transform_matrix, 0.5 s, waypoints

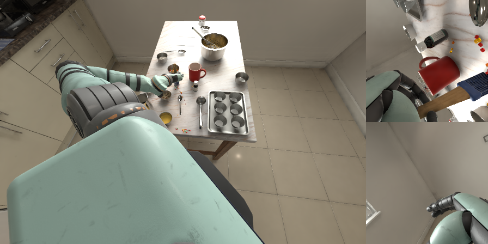R 495 54 1396, 50 83 -25, 85 -53 -8, 81, tips 13 -10 103, 18 89 104, 3 90 105. L 371 547 914, 47 80 -38, -85 52 5, 5, tips 15 -26 90, 15 -51 92, 5 -37 54. Head 52 60. Camera 64 54 1415, 25 39 -89, 78 -62 -5
right matrix: 0.198 0.845 0.496 0.495 0.176 -0.529 0.830 0.054 0.964 -0.077 -0.253 1.396; gripper: 0.081; thumb: 0.013 -0.010 0.103; index: 0.018 0.089 0.104; middle: 0.003 0.090 0.105
left matrix: -0.240 -0.852 0.466 0.371 -0.300 0.521 0.799 0.547 -0.923 0.052 -0.380 0.914; gripper: 0.005; thumb: 0.015 -0.026 0.090; index: 0.015 -0.051 0.092; middle: 0.005 -0.037 0.054
head: 0.900 1.052

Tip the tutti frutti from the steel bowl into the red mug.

right matrix: 0.198 0.845 0.497 0.495 0.175 -0.529 0.830 0.054 0.964 -0.077 -0.253 1.396
left matrix: -0.129 -0.973 0.189 0.360 -0.356 0.224 0.907 0.500 -0.925 0.050 -0.376 0.913; gripper: 0.000; thumb: 0.016 -0.030 0.089; index: 0.016 -0.047 0.090
head: 0.899 1.050
